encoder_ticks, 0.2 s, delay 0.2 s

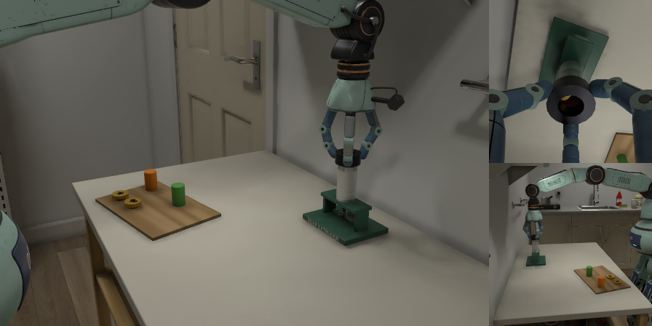R joints 1 68 37 0 71 -167, 700 -12 157, 0 0 -100, -97 24 0, 43, tips 0 -29 146, 26 15 146, -26 15 146. Torso joints 319. Base. Camera 64 -688 454, 48 81 -33, 86 -51 -1
2059,2820,2471,2046,2851,149,43,0,-29,146,26,15,146,-26,15,146,319,0,0,2048

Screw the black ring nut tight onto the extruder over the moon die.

2058,2826,2470,2046,2846,149,28,0,-6,136,-3,0,130,3,0,131,319,0,0,2048
